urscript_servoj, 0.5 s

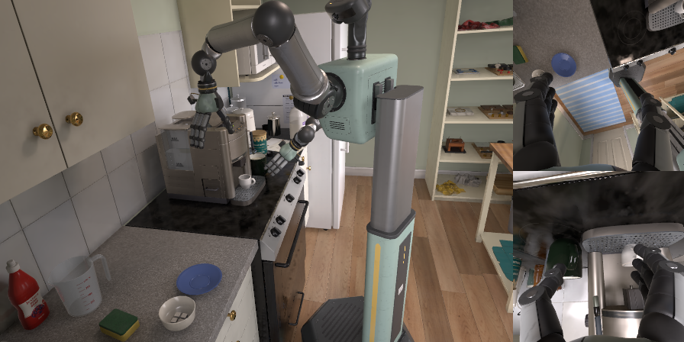R joints 56 38 -98 122 -14 -66 4, 483 -13 112, 66 28 -70, -39 92 0, 102, tips 0 -60 145, 23 60 147, 0 60 147, -23 60 147. L joints 21 135 -12 126 -74 41 -152, 313 470 437, 0 0 -100, 0 -100 0, 126, tips 0 76 145, 23 -74 147, 0 -74 147, -23 -74 147. Torso joints 927. Base. Camera -551 1174 790, 64 -65 -41, -74 -67 -9
servoj([0.9721, 0.6619, -1.7081, 2.1300, -0.2452, -1.1573, 0.0724]) # right
rq_move(48) # right
set_thumb([0.000, -0.060, 0.145]) # right
set_index([0.023, 0.060, 0.147]) # right
set_middle([0.000, 0.060, 0.147]) # right
set_ring([-0.023, 0.060, 0.147]) # right
servoj([0.3644, 2.3509, -0.2039, 2.1916, -1.2898, 0.7210, -2.6450]) # left
rq_move(0) # left
set_thumb([0.000, 0.076, 0.145]) # left
set_index([0.023, -0.074, 0.147]) # left
set_middle([0.000, -0.074, 0.147]) # left
set_ring([-0.023, -0.074, 0.147]) # left
set_torso([0.927])
set_base([0.000, 0.000, 0.0000])

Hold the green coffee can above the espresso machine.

servoj([1.0033, 0.8820, -1.6507, 2.1508, -0.1755, -1.1567, 0.0778]) # right
rq_move(0) # right
set_thumb([0.000, -0.075, 0.145]) # right
set_index([0.023, 0.074, 0.147]) # right
set_middle([0.000, 0.074, 0.147]) # right
set_ring([-0.023, 0.073, 0.147]) # right
servoj([0.3630, 2.3507, -0.2049, 2.1898, -1.2898, 0.7200, -2.6465]) # left
set_base([0.000, 0.000, 0.0003])
